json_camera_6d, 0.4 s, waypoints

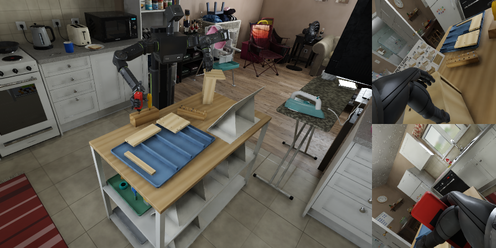R -286 -135 1331, 67 44 -60, -74 36 -57, 34, tips 13 -8 103, 18 38 95, 4 39 93, -10 39 92, -27 95 81. L 151 -433 1659, -7 82 57, -29 -56 78, 70, tips 13 2 104, 18 -80 105, 4 -81 105, -11 -81 102, -24 -82 89. Base. Camera 1646, 7 -82 -57
{"right": {"position": [-0.286, -0.135, 1.331], "rotation": [0.032, -0.822, -0.569, -0.740, 0.363, -0.566], "gripper": 0.034, "thumb": [0.013, -0.008, 0.103], "index": [0.018, 0.038, 0.095], "middle": [0.004, 0.039, 0.093], "ring": [-0.010, 0.039, 0.092], "little": [-0.027, 0.095, 0.081]}, "left": {"position": [0.151, -0.433, 1.659], "rotation": [-0.955, 0.108, -0.275, -0.287, -0.560, 0.777], "gripper": 0.070, "thumb": [0.013, 0.002, 0.104], "index": [0.018, -0.080, 0.105], "middle": [0.004, -0.081, 0.105], "ring": [-0.011, -0.081, 0.102], "little": [-0.024, -0.082, 0.089]}, "base": [0.000, 0.000, 0.000]}

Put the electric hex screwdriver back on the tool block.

{"right": {"position": [-0.286, -0.135, 1.331], "rotation": [0.030, -0.814, -0.579, -0.742, 0.370, -0.558], "gripper": 0.036, "thumb": [0.013, -0.009, 0.103], "index": [0.018, 0.039, 0.095], "middle": [0.004, 0.040, 0.093], "ring": [-0.010, 0.040, 0.092], "little": [-0.028, 0.095, 0.080]}, "left": {"position": [0.151, -0.433, 1.659], "rotation": [-0.955, 0.106, -0.276, -0.287, -0.559, 0.777], "gripper": 0.070, "thumb": [0.013, 0.003, 0.104], "index": [0.018, -0.080, 0.105], "middle": [0.004, -0.081, 0.105], "ring": [-0.011, -0.082, 0.102], "little": [-0.024, -0.081, 0.089]}, "base": [0.000, 0.000, 0.000]}
